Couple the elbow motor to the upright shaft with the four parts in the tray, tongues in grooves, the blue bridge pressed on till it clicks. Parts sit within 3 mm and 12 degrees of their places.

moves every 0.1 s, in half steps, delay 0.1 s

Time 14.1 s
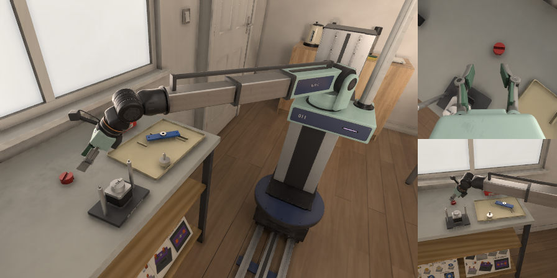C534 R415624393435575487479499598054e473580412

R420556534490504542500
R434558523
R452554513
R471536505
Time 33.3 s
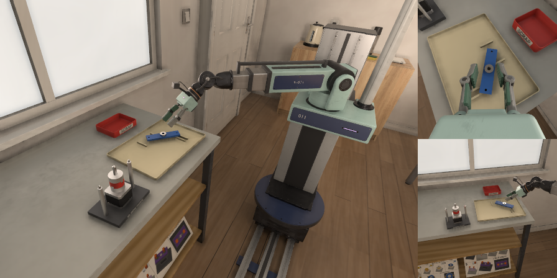C534 R467630470437563456443500582040e528593499

hold
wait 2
R488514494
R478528489499500498500
R472548487
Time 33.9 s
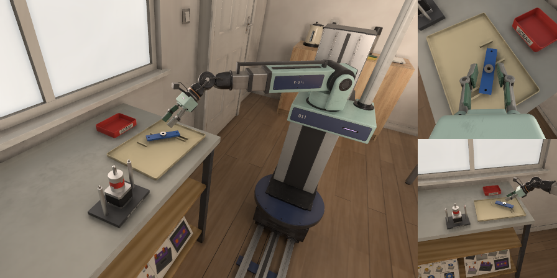C534 R466631470437564456443500582040e528593499

R474556487
R482554491
R491546495
hold
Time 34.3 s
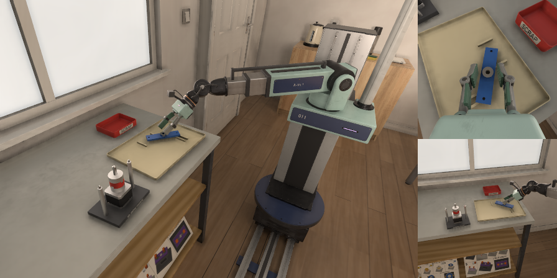C534 R463640468437564456443501582040e523599497

R500516500
hold
hold
R500500500
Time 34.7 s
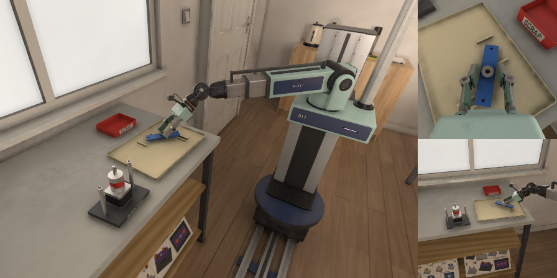C534 R462642468437564456443500582040e523603497

hold
R500500500500500500460
hold
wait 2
R500500500
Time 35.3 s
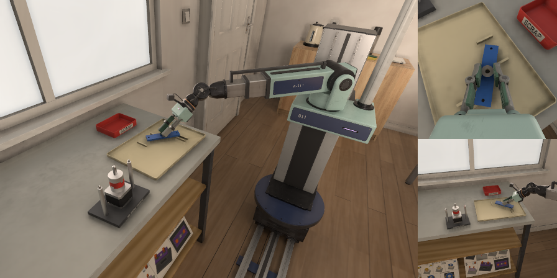C534 R462642468437564456443500582025e523603497

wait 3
R499474498
R498444494
R496412475500496500500
R491394451500490500500
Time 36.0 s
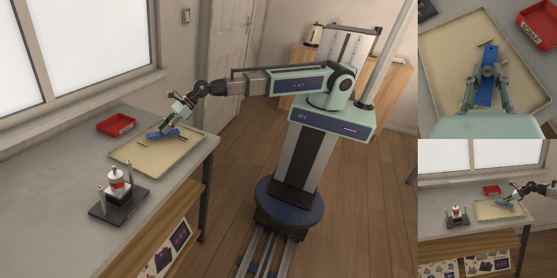C534 R462638468437564456443500582025e523600497

R483394419500478500500
R477402392500470500500
R474416372500460500500
R474430359498456501500
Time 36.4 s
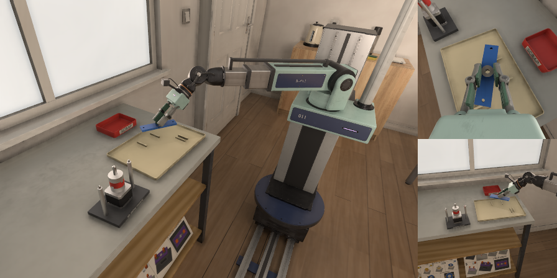C534 R460622455443564449434500575025e518587490

R473440352498452501500
R472448348498452501500
R471452346498450501500
R469454347500450500500
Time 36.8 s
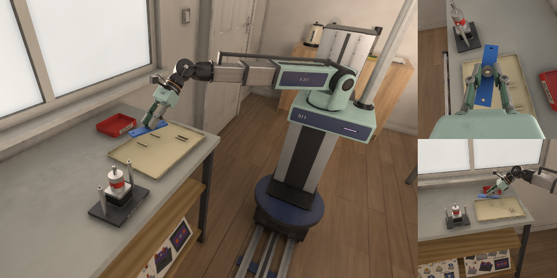C534 R455612432457564437417500556025e506578477

R471458346499450498500
R472458348499454498500
R471464346498458501500
R469470347498466501500
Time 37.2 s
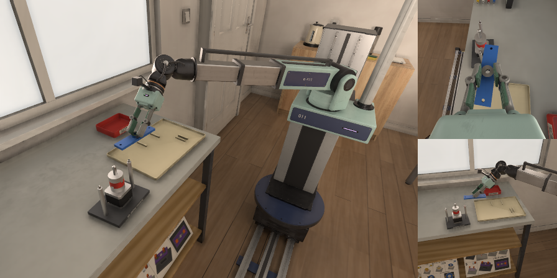C534 R451605408475564428406500533025e490572460

R471484356498476501500
R474498369500484500500
R480512398
R485522427
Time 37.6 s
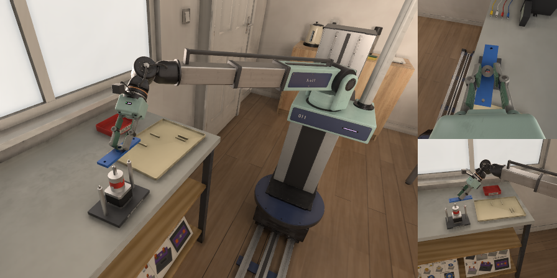C534 R446603385485564425402500520025e478569441

R492520458
hold
hold
hold
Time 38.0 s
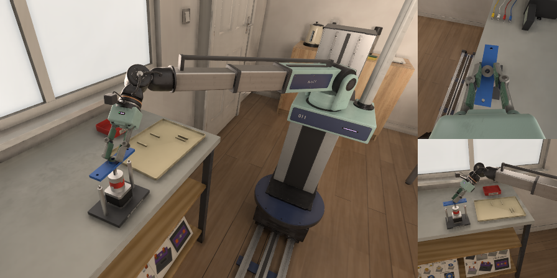C534 R445606378486564425402500519025e475571432

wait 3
R500502500
R499506498497500500500
R499510498
R499514498
R500514500
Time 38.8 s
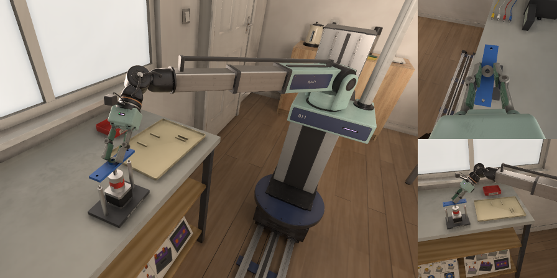C534 R445607378486564424402500519025e475572432

R500514500
R500514500
R500514500
R500516500
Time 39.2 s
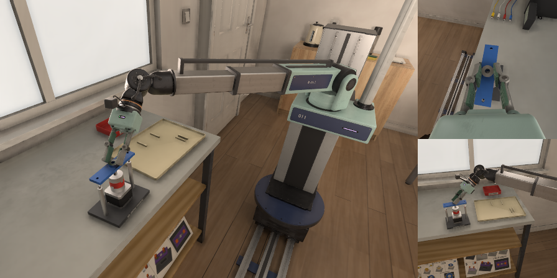C534 R445609378486563424402500519025e475574432

R500514500
R500514500
R500514500
R500514500
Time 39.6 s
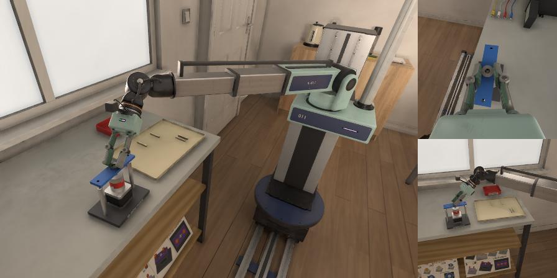C534 R445611378486563424402500519025e475576432

R500514500
R500514500
R500514500
R500514500
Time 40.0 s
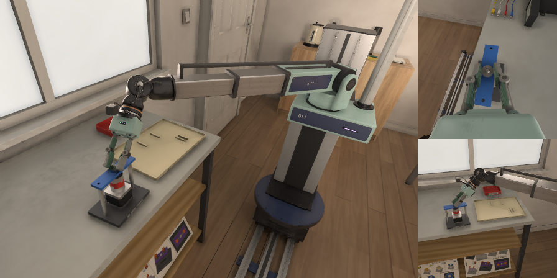C534 R445614378486563424402500519025e475578432

R500516500
R500512500
hold
hold
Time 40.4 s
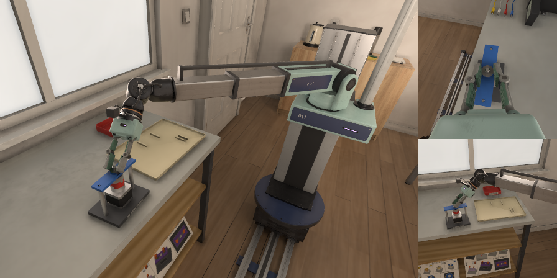C534 R445615378486563424402500519025e475580433

R500504500
R500502500502500499514
R500500500502500499509
hold
R499500498
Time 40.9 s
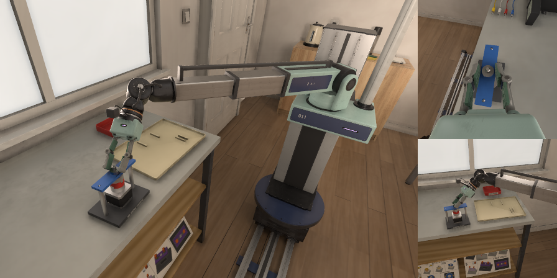C534 R445615378486563424402501519038e475580433

hold
hold
R500496500
R500474503
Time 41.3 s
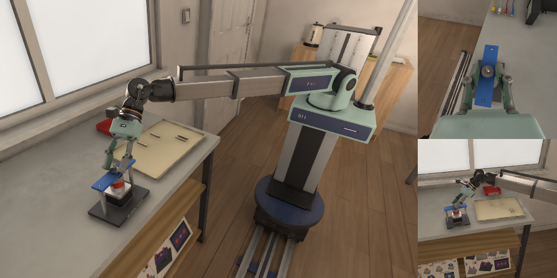C534 R445615378486563424402501519034e475580432

R501448507500500500536
R504420520
R508402535
R510396551
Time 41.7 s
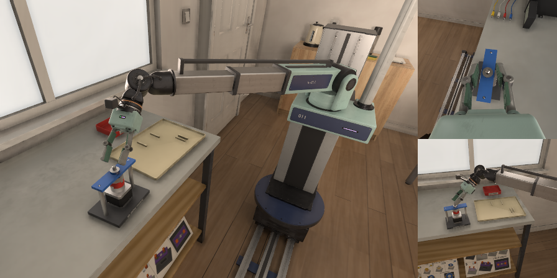C534 R445607379486563424402501519045e475574433

R512398560
R512414557
R511432548
R506456533
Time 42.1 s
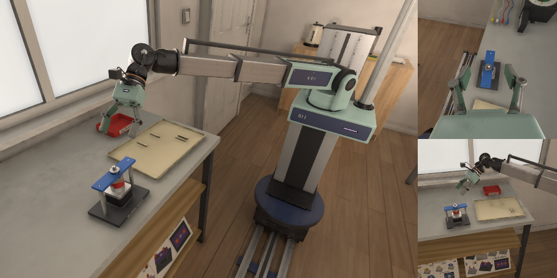C534 R447592388486563424402501519070e477561441

hold
hold
hold
hold
